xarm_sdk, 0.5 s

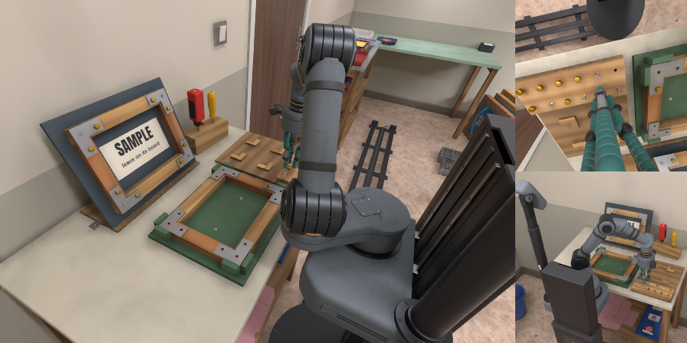R 332 -235 47, 0 0 -100, -52 86 0, 19. Base. Camera 124 487 582, 32 -72 -62, -89 -46 7
arm.set_servo_cartesian([331.6, -235.2, 47.1, -179.9, 0.0, -149.0])
arm.set_gripper_position(129)
base.move(0.0, 0.0, 0.0)

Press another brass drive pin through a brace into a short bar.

arm.set_servo_cartesian([331.5, -235.2, 34.7, -179.9, 0.1, -149.0])
arm.set_gripper_position(2)
